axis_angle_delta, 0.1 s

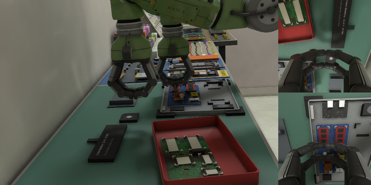R 439 32 35, 0 -4 -100, -100 1 0, 0, tips 19 -8 130, 18 5 130, -18 7 130, -18 -7 130. L 529 266 76, 0 0 -100, 100 -2 0, 0, tips 18 9 130, 18 -4 130, -18 -6 130, -18 6 130. Base. Camera 419 1044 324, 12 -95 -29, -99 -10 -8

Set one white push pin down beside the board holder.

right position: 0.3 0.0 0.0; gripper: 0.0; thumb: 0.0 0.1 -0.1; index: 0.0 -0.2 -0.1; middle: 0.0 -0.3 -0.1; ring: 0.0 0.3 -0.1
left position: 0.0 0.0 0.0; gripper: 0.0; thumb: 0.0 -0.2 0.0; index: 0.0 0.3 -0.1; middle: 0.0 0.2 -0.1; ring: 0.0 -0.3 -0.1
base: 0.0 0.0 0.0
